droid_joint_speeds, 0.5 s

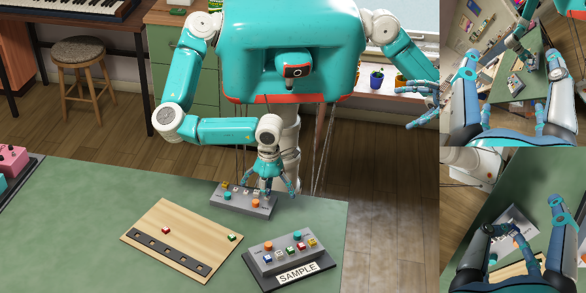R joints 55 27 -58 102 62 -100 97, 403 -89 64, 0 0 -100, 93 -38 0, 12, tips 0 -13 123, 75 0 121, 0 13 123, -75 0 122. L joints 14 42 22 115 -61 88 -130, 369 284 322, 15 -97 -21, -99 -16 3, 126, tips 0 73 123, 73 0 123, 0 -73 123, -73 0 123. Torso joints 466. Base. Camera 1543 -213 1125, -79 -1 -62, 1 100 -2

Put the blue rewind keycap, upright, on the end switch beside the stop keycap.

[0.01, 0.02, -0.07, -0.01, 0.00, 0.07, 0.01, 1.00, 0.000, 0.000, 0.000, 0.000, 0.000, 0.000, 0.000, 0.000, 0.000, 0.000, 0.000, 0.000, 0.00, 0.00, 0.00, 0.00, 0.00, 0.00, 0.00, 0.00, 0.000, 0.000, 0.000, 0.000, 0.000, 0.000, 0.000, 0.000, 0.000, 0.000, 0.000, 0.000, 0.000, 0.000, 0.000, 0.000]
